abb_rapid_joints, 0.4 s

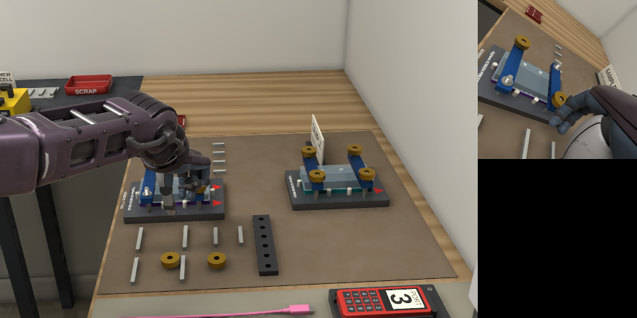R joints 83 88 -97 119 95 -42 -19, 400 -283 80, 0 1 -100, 71 70 0, 36, tips 13 15 104, 20 64 105, 5 64 105, -8 33 55, -18 32 50. Torso joints 617. Base. Camera 190 -968 537, 36 80 -48, 91 -42 -2
MoveAbsJ [83.3,87.8,-97.5,119.0,94.5,-42.0,-18.9], vmax, fine, tool0;
g_MoveTo 36.0;
Set_thumb [12.6,15.1,104.0];
Set_index [20.1,63.7,105.1];
Set_middle [5.5,63.7,104.9];
Set_ring [-8.1,33.5,55.1];
Set_little [-18.0,32.4,49.6];
Set_torso [616.9];
Set_base [0.0,0.0,0.0];

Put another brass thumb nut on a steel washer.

MoveAbsJ [80.8,87.9,-97.3,110.3,115.0,-49.6,-56.3], vmax, fine, tool0;
g_MoveTo 36.3;
Set_thumb [12.0,15.7,104.1];
Set_index [20.1,63.3,105.2];
Set_ring [-8.2,33.4,54.4];
Set_little [-17.6,32.5,48.9];
